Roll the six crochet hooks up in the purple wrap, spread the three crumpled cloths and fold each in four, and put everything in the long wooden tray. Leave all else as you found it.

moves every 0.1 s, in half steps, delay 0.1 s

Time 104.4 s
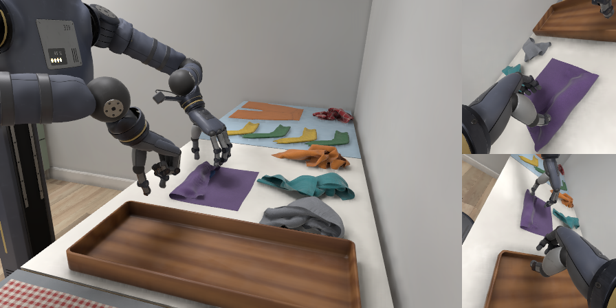C520 R463577409500600500560500580015t515526624i515568625m506543575r490540566l478539559e385520346 L489583470502600499426502567062t515492625i521415626m504415625r487414621l473412610e464534568

L541490528501534502500
L544492531501532502500
L548494534501532502500
L545496533501532502500
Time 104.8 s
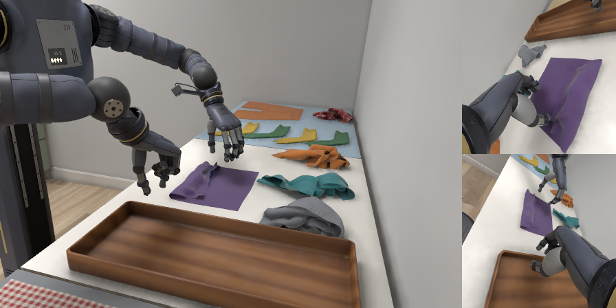C520 R463577409500600500560500580015t515526624i515568625m506543575r490540566l478539559e385520346 L498581476500600500445500583062t515492625i521415626m504415625r487414621l473412610e464527574

L529496520500520500500
L510498507
L500500500
hold
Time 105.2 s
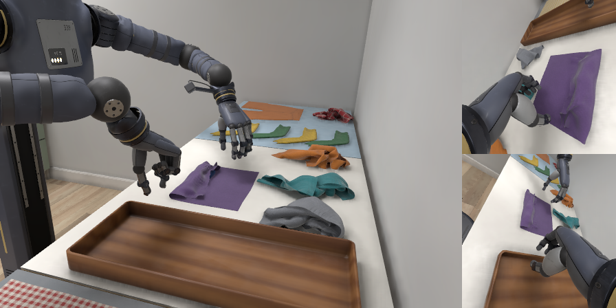C520 R463577409500600500560500580015t515526624i515568625m506543575r490540566l478539559e385520346 L502581479500600500452500588062t515492625i521415626m504415625r487414621l473412610e464525575

hold
Lt500502500i499496500m500505498r500501500
Lt500508501i497490501m500519490r500516496l501507501
Lt500515500i495485500m501538470r501538478l504531495
Lt500517499i495484498m502535455r502541459l507548474
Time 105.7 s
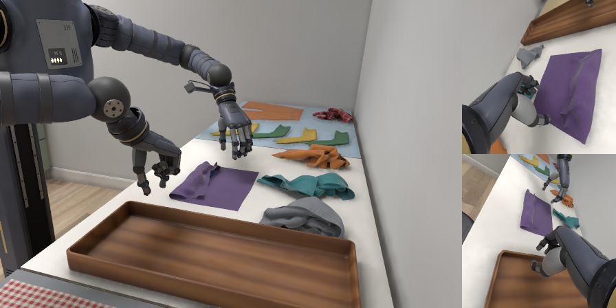C520 R463577409500600500560500580015t515526624i515568625m506543575r490540566l478539559e385520346 L502581479500600500452500588064t515497625i520408626m504427619r487423619l473417610e464525575

Lt500513498m502521461r503528456l505540455
Lr502510469l503518459
Lm500501492r501502487l500501475
Ll500499493
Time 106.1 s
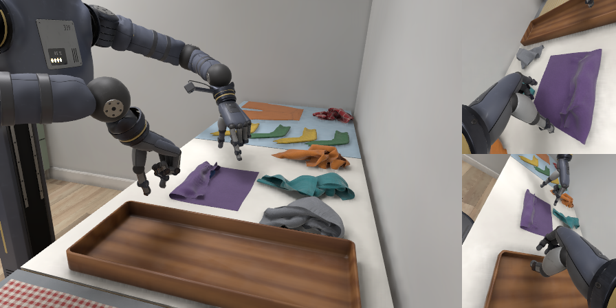C520 R463577409500600500560500580015t515526624i515568625m506543575r490540566l478539559e385520346 L502581479500600500452500588071t515512623i515395624m506456576r490460572l479463566e464525575

R503500503500498500500 L500500500500502500500t500495501i499504501m500500499r500500495l500499496
R526502515500494500500 L507504501500510500500t500492502i500504501l500499497
R550506530500490500500t500499500i500501500 L516508502498516501500t500488503i500508502m500500498l501499497
R560508537500486500500 L520512500499520503500t500493500i500507500m500500501l500500499
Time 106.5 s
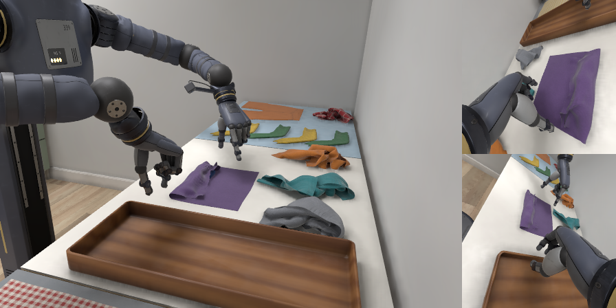C520 R468578413500600500556500583015t515526624i515568625m506543575r490540566l478539559e391522348 L503581479500600499458501591062t515505625i515400625m506457574r490460566l479461560e464525575

R559508535500486500500 L520512500499522503500t500492500i500510500m500500501e510492489
R554506533500486500500 L518508501499522503500t500502499i500501500m500500501e510496487
R550508530500486500500 L516508502498522501500t500495501i500507501m500500498r500500498l500499499e507504486
R550508528499486498500 L516510502498522501500t500495500i500507500m500500499r500499500l501500500
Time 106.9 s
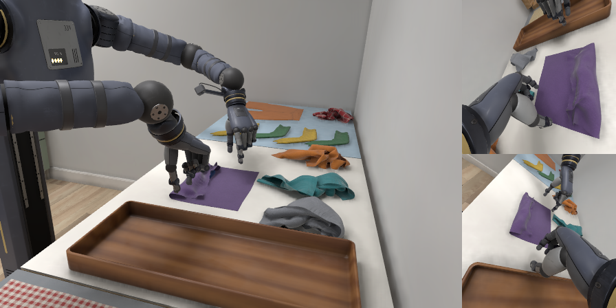C520 R479579419499600500548500588016t515525624i515568625m506543575r490540566l478539559e405525356 L507583479498600499472500596054t515500625i515406626m506457574r490460566l478461559e466525572

R547510527499486498500 L518510501498520501500t500490500i500510500r500500501
R544510525500488500500 L518510501499520503500t500493499i500508499m500500501r500500501
R540512522500488500500 L516512502501522502500t500492499i500510499
R539512520502490499500e539502533 L516510502500522500500t500491500i500511500
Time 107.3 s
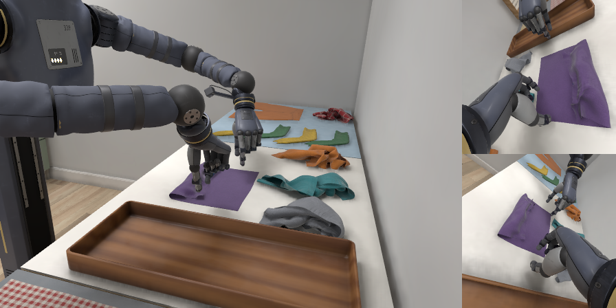C520 R490581425499600500539500592016t515525624i515568626m506543575r490540566l478539559e416528364 L511586479496600498488501599039t515491625i515418626m506457574r490460566l479461559e468527567

R536514517503492501500 L517510499498522501500t500490500i500511500
R533514516502494504500 L518510501499522503500t500490500i500504500
R533514516502494504500 L518510501499520503500t500499500
R532516514503494501500 L518510501499520503500t500498499i500506499m500500499r500500499
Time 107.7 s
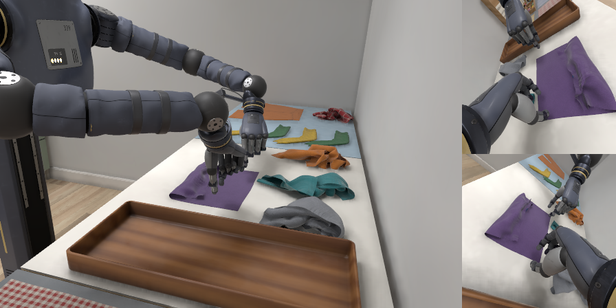C520 R497585429497600501533500594016t515525624i515568626m506543575r490540566l478539559e424529372 L514588479495600498504502600022t515480625i515428625m506457574r490460566l479461559e470529561

R530518513503494501500 L518510501500522500500t500498500i500503500m500500501r499500500
R527520512502494504500 L517508499500522500500i500501500m500500501r499500500
R525520511502494504500 L517510499499522503500t500492499i500505499m500500499r500500499l500499499
R522520510501494502500 L518510501499520503500t500499500i500501500m500499500r501500500l500499500
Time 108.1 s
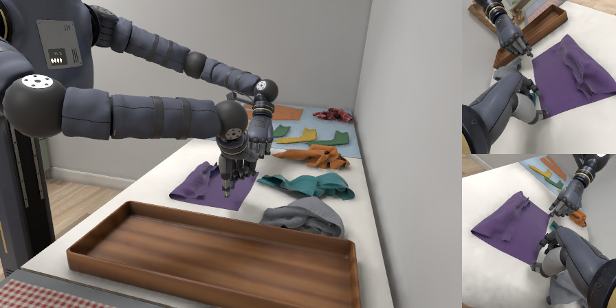C520 R504589432495600503528498596016t515525624i515568626m506543575r490540566l478539559e430531381 L518590479493600498521503598019t515478624i515430625m506457575r489460566l479461559e472530553

R520520506501494502500 L516508502500520500500t500495499i500506499m500500499r500500499l500500499
R511512504 L509504500500512500500t500501501i500497501m500500501r500500501l500500501
R503504503 L502502499
hold
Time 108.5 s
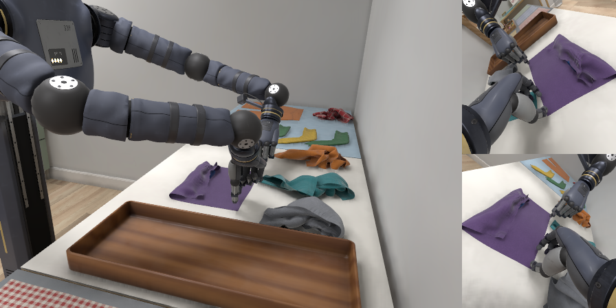C520 R507592433494600504525498597016t515525624i515568626m506543575r490540566l478539559e433531387 L521592479492600498531504595016t515475624i516432625m506457574r490460566l478461559e473530547

Lt500501500
L500502500
R499506498 L500508500
R499512498 L500512500
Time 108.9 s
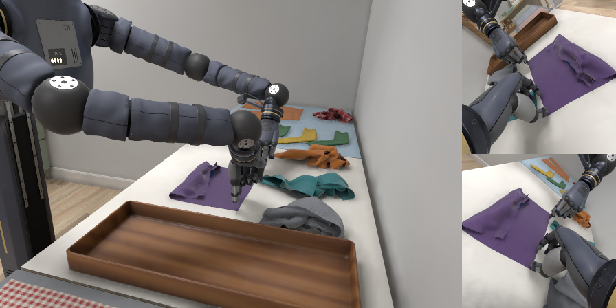C520 R507592433494600503525498597016t515525624i515568626m506543575r490540566l478539559e433532387 L521593479492600499531504595017t515476625i516431626m506457574r490460566l478461560e473531546

R500516500 L498514501
R501516502 L498514501
R499514503 L500516500
R498512501 L500514500
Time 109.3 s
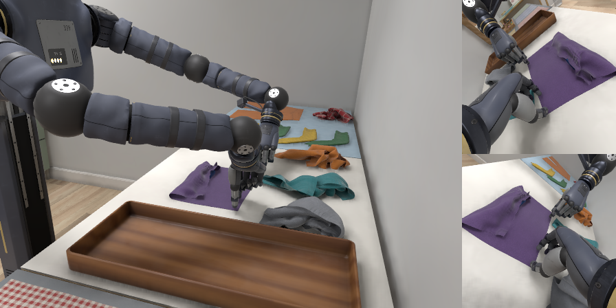C520 R507596433494600503525498597016t515525624i515568626m506543575r490540566l478539559e433533388 L521595479492600498531504595017t515476625i516431626m506457574r490460566l478461560e473532545

R499508498 L498508501
Ri499499500 L498506501t500499500i500501500
R501506502t500505499i500494498m500500499r500500499 L500506500t500494499i500505499m500500499r500500499l500500499
R502506504t501512498i501488497m500500497r500500497l501500498 L499506498t500496500i499504500m500499500r500499500l501500500
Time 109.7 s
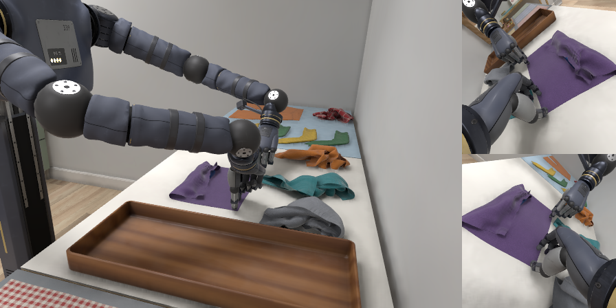C520 R507596433494600503525498597015t515525624i515568625m506543575r490540566l478539559e433533389 L521596479492600498531504595017t515476624i516431626m506457574r490460566l478461560e473532545

R500504504t501517496i502484495 L498506496i500503499m500500499r500500499
R500504504t501510498i501491498m500500497r500500497l501500497 L498506495t501493498i501507498m500500498r500500498l501500498
R502502504t500495502i499506503m500500502r500500502l500500502 L498506495t500499500i500501500m500500501r500501500l500501500
R502500504t499493502i498508503m500500502 Lt500497500i500503500m499500500r500500499l500500499
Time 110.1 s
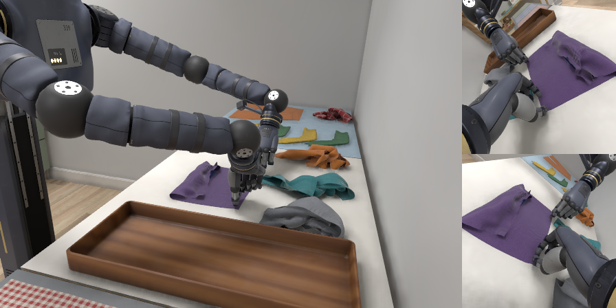C520 R507597434494600503525498597000t516538622i517555623m506543572r490540563l479539557e433534389 L520597478492600499531504595007t515469623i516438624m506456573r490460565l479461558e473533545

R502500504t500500501i500500501m501500500r500501501l500500501 L498504496t500502501i499498501m500500502r500500501l500500501
R502502504t499500502i500499501m500500501r500500501l500500501 L498504495t500499501i500502501
R502502505i500499501r500500501 L498504495t500498501i500502501
R502502505t499501501i500499501 L498504495t500496500i500504500
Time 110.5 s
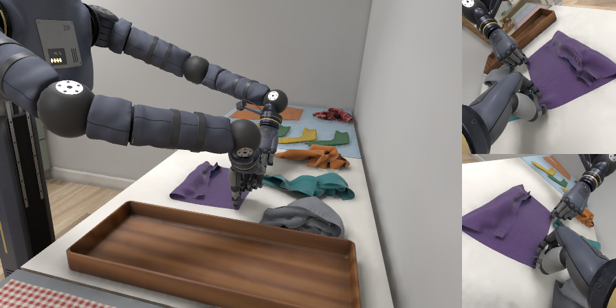C520 R507597435494600503525498597000t516536624i516558625m506543573r490540565l479539559e434533390 L520596478492600499531504595008t515469624i515437626m506457574r490460566l479461559e473533544

R502504505t499504500i500497500 L498506496t500496500i501506500
Ri500496500 L498506496t500495500i501506500
Rt500504500i501496500 Li501505500
R500504500t500504500i501496500 Lt499496500i500506500
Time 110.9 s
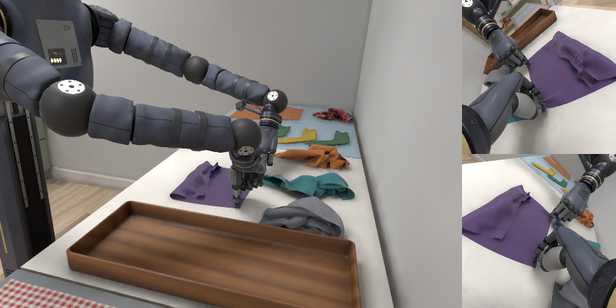C520 R508596436494600503525498597000t515539624i516555625m506543574r490540566l479539560e434533390 L520596477492600499531504595000t515464624i516443626m506457575r490460566l479461559e473533544

Ri501495500 Lt499496500i500506499
Rt500505500i500495499 Lt500496500i501507499
Rt500505500i500495499 Lt500496500i501507498
Rt500505500i501494499 Lt500495498i501508497m500500499
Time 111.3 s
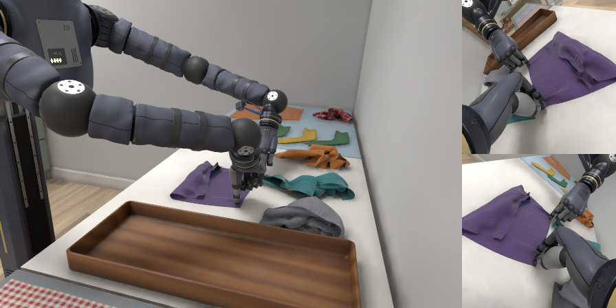C520 R508596436494600503525498597000t515541625i517552626m506543574r490540566l479539560e434533390 L520596477492600498531504595000t515462625i516447626m506457575r490460566l479461559e473533544

R500506500t500506499i500498499 Lt501488496i502515495m500500497r500499498l500500498
Rt501509496i502491497m500500499r500500499l500500499 Lt502482493i504521491r500500497
Rt502516493i503485494m500500497r500500497l500500497 Lm500500497l501500497
Rt502520492i504479491l501500497 Lm500500497r500500497
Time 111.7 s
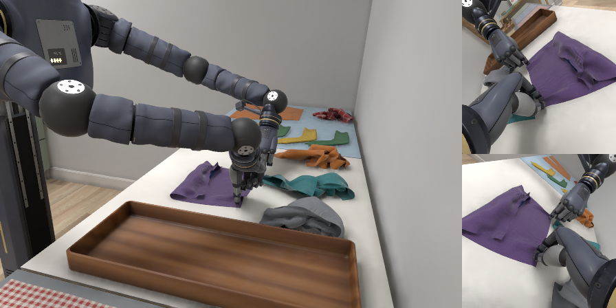C520 R508596436494600503525498597000t515543625i518552626m506543573r490540565l478539558e434533390 L520596477492600498531504595000t515461624i516448626m506456572r490460563l479461557e473533544

Rm500500497r500500497 Lm500500497r500500497l501499498
Rm500500497r500500497l501501498 Lm500500497l500500498
Rm500500497l501500498 Lm500500497r500500497l500500498
Rm500500497r500500497l500500498 Lt502482493m500500497l500500498
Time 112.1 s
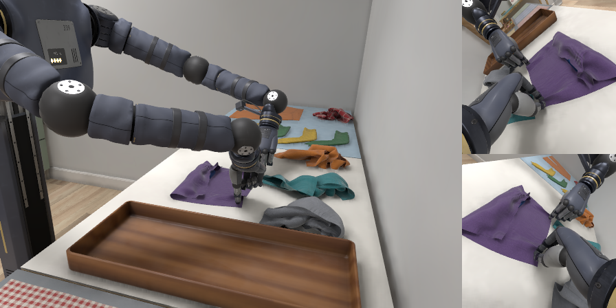C520 R508596436494600503525498597000t513543625i517552626m506543569r490540561l479540555e434534390 L520596477492600498531504595000t515461624i516448626m506456568r490460560l479460555e473533544

Rm500500497l500500498 Lm500500497r500499497l500499498
R501500497498500501500t503514495i502485494m501500500r500500499l500501500 Lm500500497l500499498
R501494497496500502500t502505498i501494498m500500504r500500503l500500502 Ll500499498
R500490500495498502500t502492500i499508500m500500506r500500504l501498503 Lm500499498r499499499
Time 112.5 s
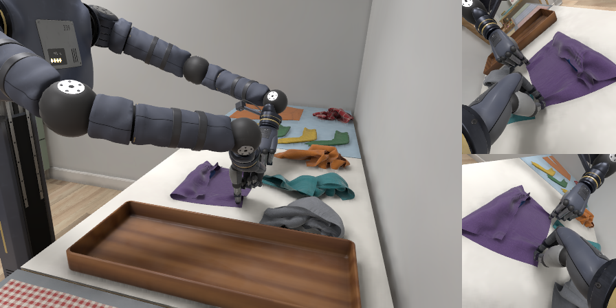C520 R508596436493600502525500597000t513543625i516552626m507543568r490540560l479540555e434533390 L520596477492600498531504595000t515461624i516448626m506456564r490459557l479459552e473533544

R501490502t502497500i500502500m500500506l500499505 Ll500499499
R501496502497500499500t502490500i499510500r500500502 Lr500499499
R501500502t501497500i500502500r500500502 Lr500499499
R500500504t500490500i499510500
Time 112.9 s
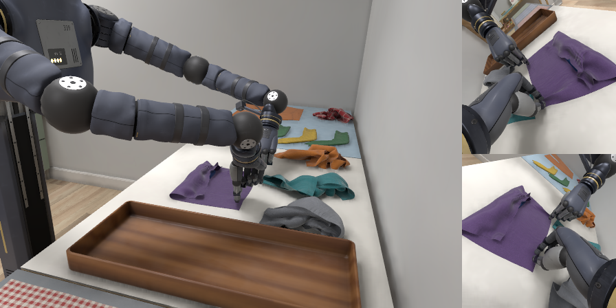C520 R508595436493600500525502597001t515535625i516559626m507543574r490540564l479539559e434532390 L520596477492600498531504595000t515461624i516448626m506455563r490458556l478458551e473533544

R501500508t500498500i500502500 Lr500499499
R501502508t500491500i499509500r500501501
Rt500492500i499508500
R501502502
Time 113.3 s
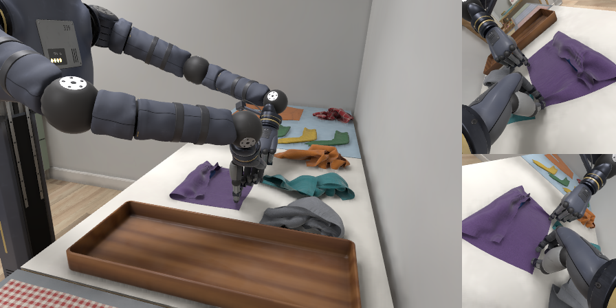C520 R508595438493600500525502597013t515527625i515566626m507543574r490540566l479539560e435532391 L520596477492600498531504595000t515461624i516448626m506455563r490457556l478458551e473533544

R500506500i500504500
R500510500
R500512500
R502508499
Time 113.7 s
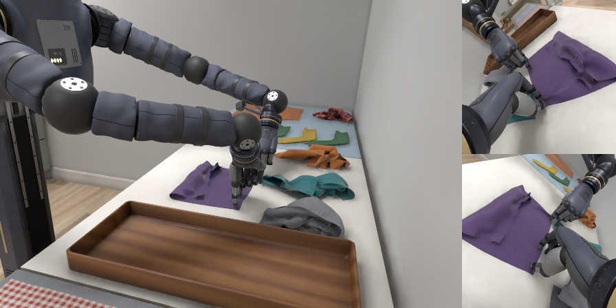C520 R508596438493600500525502597018t515524625i515570626m507543574r490540566l479539560e435533391 L520596477492600498531504595000t515461624i516448626m506455563r490457556l478458551e473533544

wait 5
Ri499501500
hold
hold
hold
R500504500t500504499i500497499
R501504502t501509498i501493498m500500498r500500499l500500499
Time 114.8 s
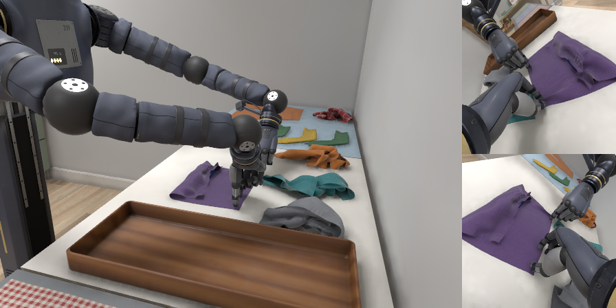C520 R508596438493600500525502597016t515525624i515569625m507543574r490540566l479539560e435533392 L520596477492600498531504595000t515461624i516448626m506455563r490457556l478458551e473533544

R502504504t501515496i502487497m500500497r500500497l500500497
R502502505t501516496i502485497m500500497l501500497
R502500505t501512497m500500497r500500497
R502500504t501508498i501492498m500500497r500500497l501501498
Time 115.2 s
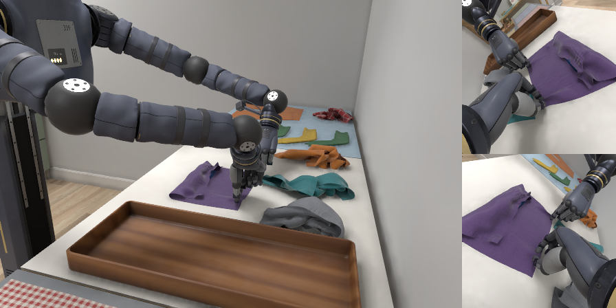C520 R508597439493600500525502597000t516541621i517554622m507543570r491540563l479539557e435533393 L520596477492600498531504595000t515461624i516448626m506455563r490457556l478458551e473533544

R502500504t501506499i501495499m500500497l500500498
R502500505t499493504i499506504m499500505r500500504l500500503
R502500505t499494504
R502500505t499497503i499503503
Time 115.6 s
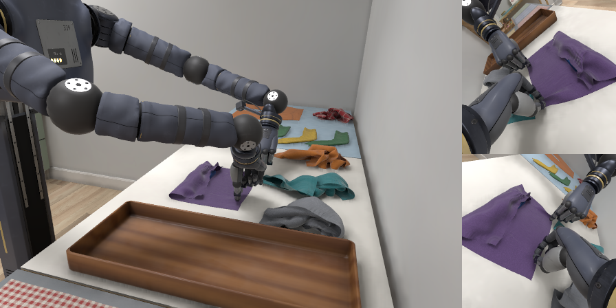C520 R508597440493600500525502597000t515537624i517557625m506543573r491540565l479539558e435533393 L520596477492600498531504595000t515461624i516448626m506455563r490457556l478458551e473533544

R502502504t500503501i500498501
R502502504t500505500i500496500
Rt500506500i500495500
Rt499506500i500495500
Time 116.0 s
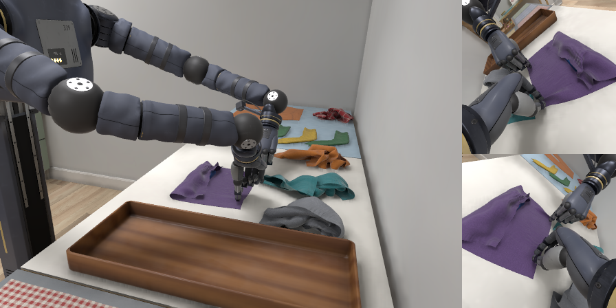C520 R509596441493600500525502597000t515540625i516554626m506543575r491540566l479539559e436533394 L520596477492600498531504595000t515461624i516448626m506455563r490457556l478458551e473533544

Rt500506500i501495499
R500504500t500506499i501494498
Rt500507497i501492497m500500499r500500499
Rt501516494i503484494m501500497r500500497l500500498
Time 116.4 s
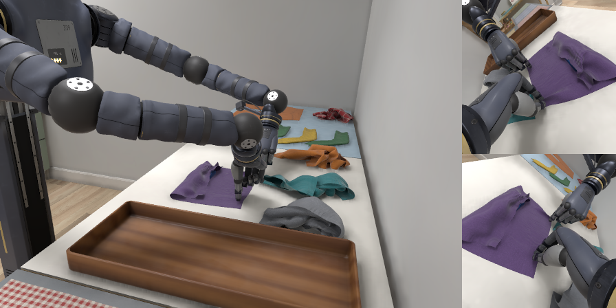C520 R509596441493600500525502597000t515542626i516553626m506543575r491540566l479539559e436533394 L520596477492600498531504595000t515461624i516448626m506455563r490457556l478458551e473533544

Rt502521492i504479491
Rm500500497r500500497l501500497
Rm500500497r499500497
Rm500500497l501500498
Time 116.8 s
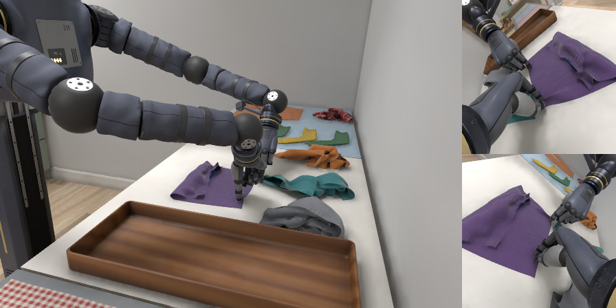C520 R509596441493600500525502597000t513543625i517552626m506543571r490540562l479539556e436533394 L520596477492600498531504595000t515461624i516448626m506455563r490457556l478458551e473533544

Rm500500497r500500497l500500498
Rm500500497l500500498
Rm500500497r500501497l500500498
Rm500500497r500501497l500501498
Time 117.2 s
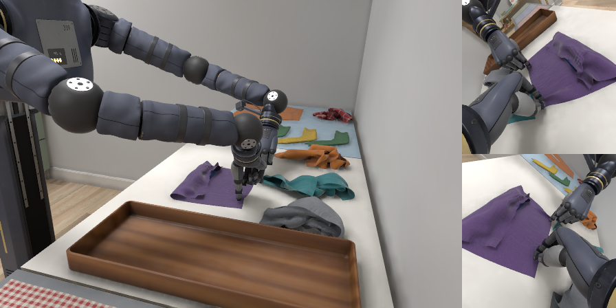C520 R509596441493600500525502597000t513543625i517551626m506543566r490541559l479540554e436533394 L520596477492600498531504595000t515461624i516448626m506455563r490457556l478458551e473533544

Rm500500497l500501498
Rr500501498l500501498
Rm500501498
Rr499501499l500501499
Rm500501499r499501499
Rm500501499
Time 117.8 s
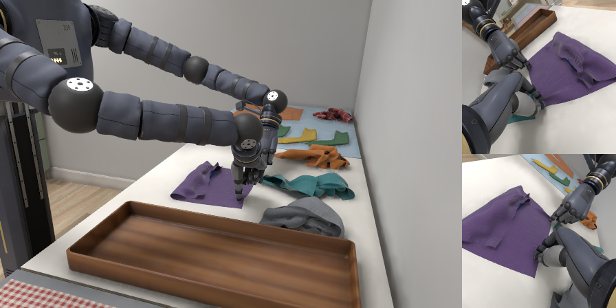C520 R509596441493600500525502597000t513543625i517551626m506545563r490542556l478542551e436533394 L520596477492600498531504595000t515461624i516448626m506455563r490457556l478458551e473533544

Rr500501499
hold
Rr500501500
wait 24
R500496496506500499500t503519493i503481492e498496490
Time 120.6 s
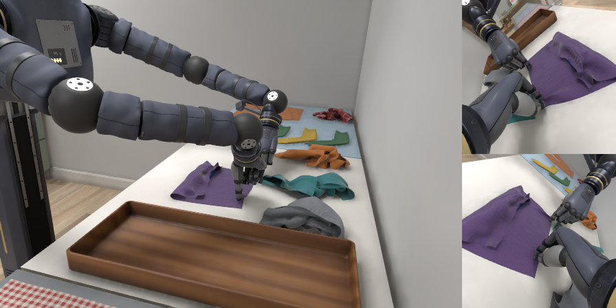C520 R509596441493600500525502597000t513543625i517551626m506545562r490543556l478542551e436533394 L520596477492600498531504595000t515461624i516448626m506455563r490457556l478458551e473533544

R499490494513500499500t503512495i502487495m500499504r500499502l500499501
R500490491510502498500t502496499i499504499m500498507r500497505l501499503
R500498491i499502500m500499507r500499506l501498507
R501500488t501489500i498513501m500499508r500499505l501498507
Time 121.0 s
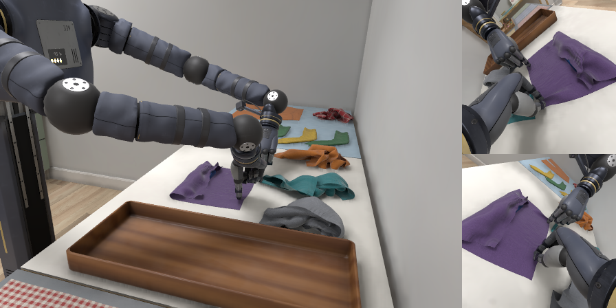C520 R508595439494600506526496597000t514540624i516554625m506543569r490541560l479540554e434533391 L520596477492600499531504595000t515461624i516448626m506455563r490457556l478458551e473533544

R501500487t501496500i500504500
R500500485t500489500i499510499m500500502r500500502
R499500487t500498500i500501499m500500501r500500502l500500501
R500502491t500490500i499510500r500500502
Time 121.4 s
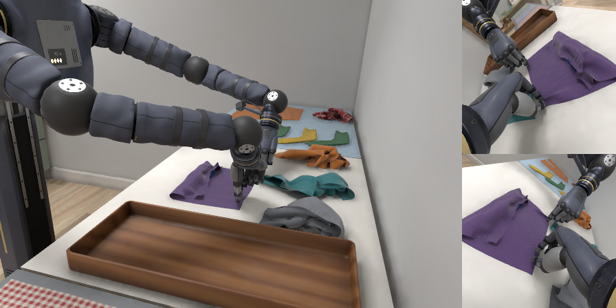C520 R508595437494600506526496597005t515532624i516561625m506543573r490541563l479539559e434533390 L520596477492600498531504595000t515461624i516448626m506455563r490457556l478458551e473533544

R500502496t500492500i499508500m500500501r500500502
R501502497
R501504497r500499501
R500508500
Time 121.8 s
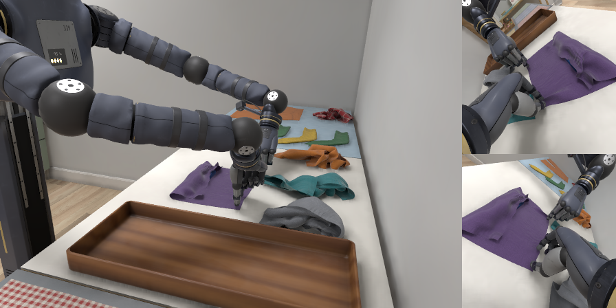C520 R508595436494600506526496597018t515524624i515570625m506543574r490541566l479539559e434533390 L520596477492600498531504595000t515461624i516448626m506455563r490457556l478458551e473533544

R501510502
hold
R500504500
hold
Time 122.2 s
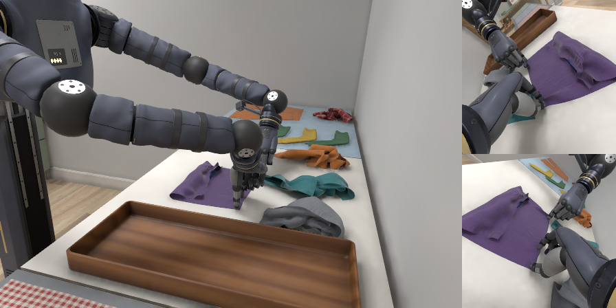C520 R508596436494600505526496597019t515523624i515570625m506543574r490540566l479539559e434533391 L520596477492600498531504595000t515461624i516448626m506455563r490457556l478458551e473533544

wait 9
R500504500t500503500i500499500
R501504502t501508499i501494499m500500499r500501499l500500499
R502504504t500505500i500496500m499500500r500501500l501500500
R502504505i500498500
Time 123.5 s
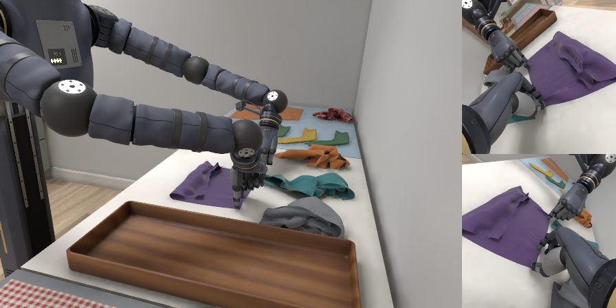C520 R509596436494600505526496597012t515528624i516566625m506543574r490540565l479539559e434533391 L520596477492600498531504595000t515461624i516448626m506455563r490457556l478458551e473533544

Rt500507499i500493499m500500498r500500499l500501499
Rt501514496i502486496m500500497r500500497l500500497
Rt501516495i502485495
Rt500509498i501492498m500500497r500500497l501501497
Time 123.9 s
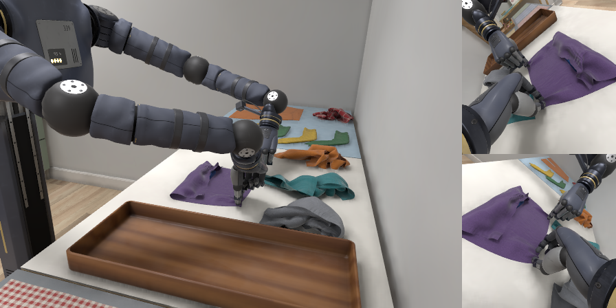C520 R509597437494600506526496597000t516540621i517555622m506543571r490541563l479539557e434534391 L520596477492600498531504595000t515461624i516448626m506455563r490457556l478458551e473533544

Rt499488504i498511504m500500502r500500502l500500502
Rt499485504i498514504r500500502l500500502
Rt499486503r500499503
Rt499490501i499504500m500500502r500500502l500500502
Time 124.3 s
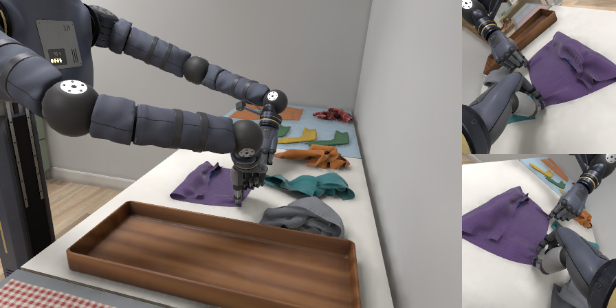C520 R509596437494600506526496597010t515530624i515567626m506543573r490540565l479539558e434534391 L520596477492600498531504595000t515461624i516448626m506455563r490457556l478458551e473533544

Ri500499500
Rt500495501
hold
hold
Rt500498500
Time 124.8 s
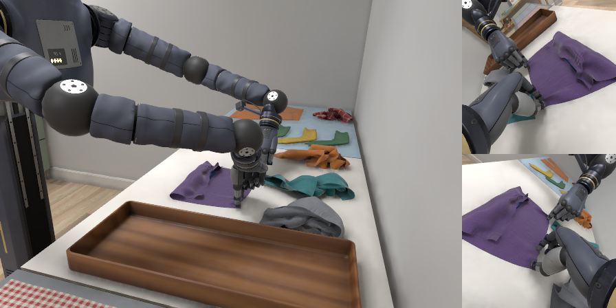C520 R509596437494600506526496597013t515526624i515566626m506543574r490540566l479539560e434533391 L520596477492600498531504595000t515461624i516448626m506455563r490457556l478458551e473533544

hold
hold
Rt500499500
hold
hold
Rt499500500
hold
Rt500501500
hold
hold
hold
hold
Rt500501501
hold
Rt500502500
hold
hold
hold
Rt499500500
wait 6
Rt500499500
hold
hold
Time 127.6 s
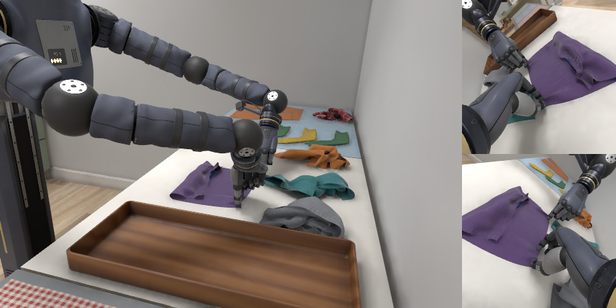C520 R509596437494600506526496597011t515528624i515566626m506543574r490540566l479539560e434533391 L520596477492600498531504595000t515461624i516448626m506455563r490457556l478458551e473533544

hold
Rt499499500
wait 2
R501504502t500504500i500494500
R502504504
Rt500505500i500494500
R501504502t500504500i501494500
Rt500504500i501494500
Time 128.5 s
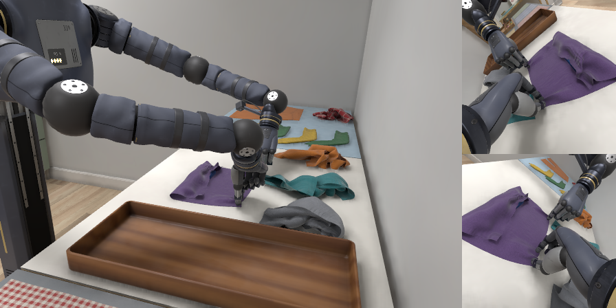C520 R509596437494600506526496597003t515533624i516559626m506543574r490540566l479539560e434533392 L520596477492600498531504595000t515461624i516448626m506455563r490457556l478458551e473533544

Rt500504500i501494500
Rt500504500i501494499
Rt500504500i501494499
Rt500504500i501495499
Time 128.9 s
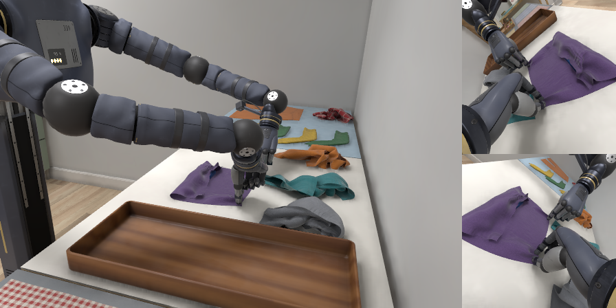C520 R509596437494600506526496597000t515537624i517553626m506543574r490540566l479539560e434534392 L520596477492600498531504595000t515461624i516448626m506455563r490457556l478458551e473533544

Rt499504500
Rt499505500i500495499
Rt500503499i500497499
Rt500510497i501489497m500500499r500500499l500500499
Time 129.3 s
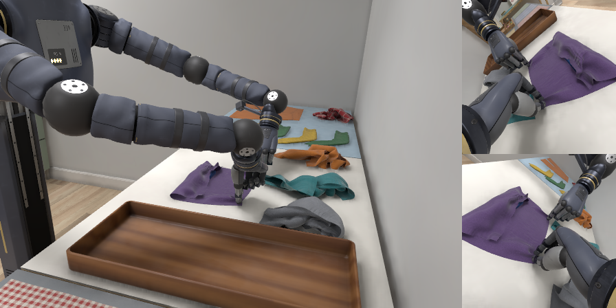C520 R509596437494600506526496597000t515538625i516552626m506543574r490540566l479539560e434533392 L520596477492600498531504595000t515461624i516448626m506455563r490457556l478458551e473533544

Rt501517494i503483494m500500497r500500497l501500497
Rt502521492i504480491
Rm500500497r500500497
Rm500500497r500500497l501500497
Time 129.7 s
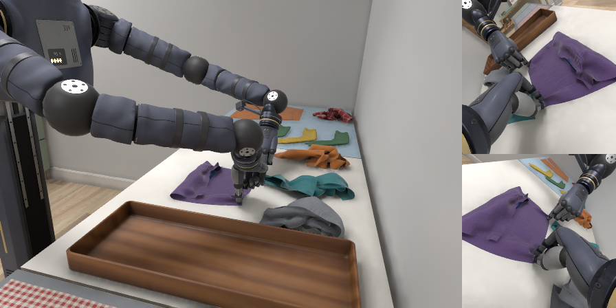C520 R509596437494600506526496597000t515539625i516552626m506543571r490540563l479539557e434533392 L520596477492600498531504595000t515461624i516448626m506455563r490457556l478458551e473533544

Ri504480492m500500497
Rm500500497r500500497
Rm500500497r500500497l500500498
R500502500m500500497l500500498 L500504500
